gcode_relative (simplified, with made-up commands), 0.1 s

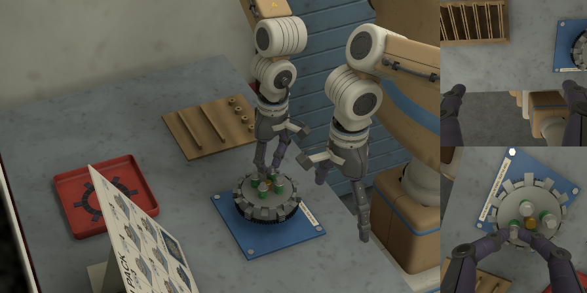R 345 -95 123, 0 0 -100, 90 43 0, 8, tips 0 -13 146, 0 12 147. L 347 172 249, 0 0 -100, 0 -100 0, 126, tips 0 75 146, 0 -74 147. Base. Camera 859 921 1128, -28 -71 -64, -92 39 -3

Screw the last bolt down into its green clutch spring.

T1 G91 G1 X0.0 Y0.0 Z0.0 A0.0 B0.0 C0.0 S15.3
T1 M100 (thumb) 0.0 -1.5 0.3
T1 M100 (index) 0.0 2.4 0.1
